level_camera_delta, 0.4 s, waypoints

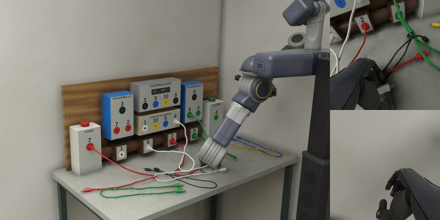R 531 471 2003, 29 84 47, 75 -50 44, 13, tips 17 27 106, 17 67 107, 6 43 74, -10 40 66, -21 39 59. L 241 770 1832, 25 93 26, 71 0 -70, 20, tips 16 -22 106, 17 -68 106, 6 -45 73, -10 -40 65, -21 -39 59. Base. Camera 769, 0 26 97, 100 -1 0

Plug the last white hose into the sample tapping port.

R499501502500500500501t500499500i500500500m500500501r500500499l500500500 L500505498499500500503t501499500i498489505m499501502r500500500l500500501 B500500500
